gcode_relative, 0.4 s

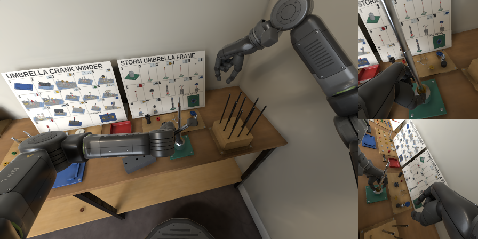R 549 -143 317, 0 0 -100, 50 86 0, 7, tips 15 31 125, 15 63 126, 6 43 74, -10 40 66, -22 39 60. L 469 12 77, 18 -38 -91, -91 -42 0, 16, tips 15 -25 124, 15 -69 126, 6 -44 73, -10 -40 66, -22 -39 59. Base. Head 1 44. Camera 111 1 593, 67 1 -74, 2 -100 0

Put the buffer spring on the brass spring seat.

T2 G91 G1 X-6.8 Y21.9 Z4.3 A0.0 B0.0 C-0.5 S16.2
T2 M100 (little) 0.8 0.0 0.9
